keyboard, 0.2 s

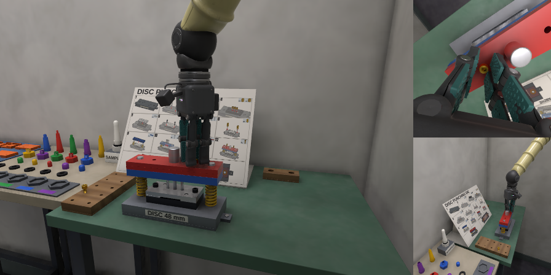R -26 170 524, -1 100 -1, -42 1 91, 19. Base. Camera 1114, 0 24 97, 100 0 0

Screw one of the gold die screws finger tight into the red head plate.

> d1 q24 x1
